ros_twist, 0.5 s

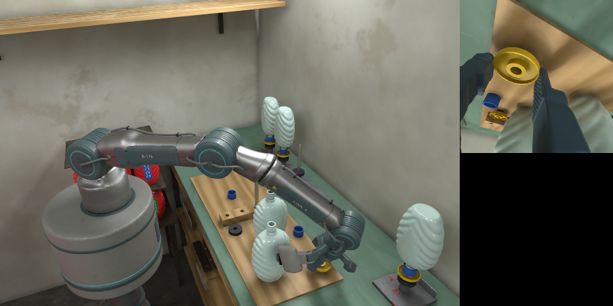R 577 -377 37, -6 43 -90, -98 -19 -2, 57. Base. Camera 103 -1009 867, 29 82 -49, 93 -36 -5

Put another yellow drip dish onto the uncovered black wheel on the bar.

twist: {linear: {x: 0.028, y: 0.104, z: 0.155}, angular: {x: 0.03, y: 0.11, z: -0.16}}
gripper: {position: 0.047}
cmd_vel: {linear: {x: 0.000, y: 0.000}, angular: {z: 0.000}}
